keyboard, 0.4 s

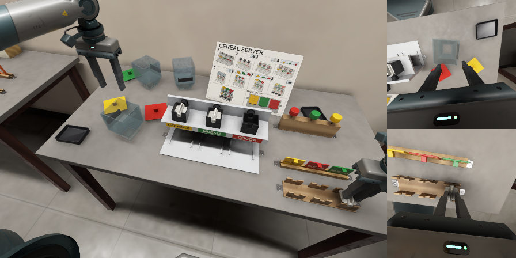R 507 588 238, 0 100 0, 97 0 -24, 23. L -299 407 579, 0 100 0, -97 0 23, 66. Base. Camera 641, 0 75 66, 100 0 0

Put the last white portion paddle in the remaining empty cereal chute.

R> a2 w1
